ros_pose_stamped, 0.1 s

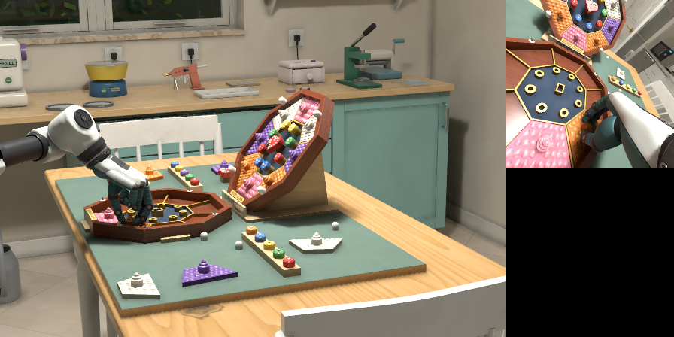R 296 -370 828, 0 0 -100, 51 -86 0, 15, tips 14 29 125, 24 58 126, 6 60 125, -10 43 56, -22 42 50. Base. Camera -989 -1455 1331, 83 51 -24, 52 -85 -2
pose: {position: {x: 0.2955, y: -0.3700, z: 0.8278}, orientation: {x: -0.965, y: -0.263, z: 0.001, w: 0.001}}
gripper: {position: 0.0145}
thumb: {thumb_x: 0.0143, thumb_y: 0.0294, thumb_z: 0.1249}
index: {index_x: 0.0242, index_y: 0.0580, index_z: 0.1259}
middle: {middle_x: 0.0061, middle_y: 0.0600, middle_z: 0.1252}
ring: {ring_x: -0.0102, ring_y: 0.0429, ring_z: 0.0559}
little: {little_x: -0.0218, little_y: 0.0421, little_z: 0.0505}
base: {forward: 0.0000, left: 0.0000, turn_left: 0.000}

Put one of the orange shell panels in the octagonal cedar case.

pose: {position: {x: 0.2951, y: -0.3696, z: 0.8396}, orientation: {x: -0.965, y: -0.263, z: 0.001, w: 0.001}}
gripper: {position: 0.0215}
thumb: {thumb_x: 0.0143, thumb_y: 0.0244, thumb_z: 0.1249}
index: {index_x: 0.0232, index_y: 0.0630, index_z: 0.1259}
middle: {middle_x: 0.0061, middle_y: 0.0640, middle_z: 0.1252}
ring: {ring_x: -0.0105, ring_y: 0.0424, ring_z: 0.0557}
little: {little_x: -0.0214, little_y: 0.0421, little_z: 0.0503}
